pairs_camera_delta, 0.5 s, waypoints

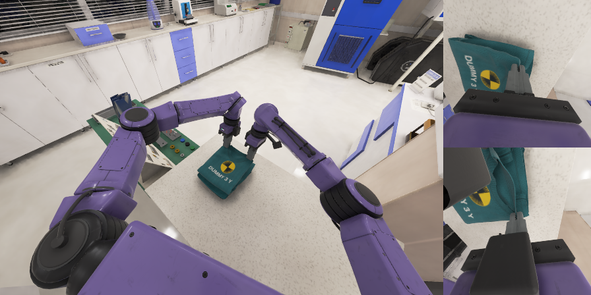R 130 39 665, -13 74 66, 64 -44 63, 3. L 25 -16 711, -12 74 66, 64 -45 62, 3. Base. Head 22 50. Camera 638, 0 -64 -77

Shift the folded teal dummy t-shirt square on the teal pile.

R: position x=+3 y=-2 z=+2 rotation rx=-0.4 ry=-0.1 rz=+0.1 grip=+3 | L: position x=+3 y=-3 z=+2 rotation rx=-1.3 ry=-0.9 rz=+0.7 grip=+3 | base forward=+0 left=+0 turn_left=+0.1
